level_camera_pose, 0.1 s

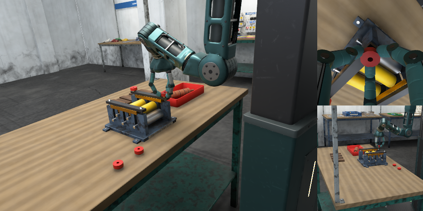R 1 277 852, 0 100 0, -50 0 -86, 24, tips 0 -20 151, 18 10 151, -18 10 151. Base. Camera 411, -3 36 93, 100 9 0
R500569463500600500450500414024t500500500i500500500m500500500 B500500500

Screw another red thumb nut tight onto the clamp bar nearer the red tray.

R500569463500600500449500414009t500507497i489494494m511495495
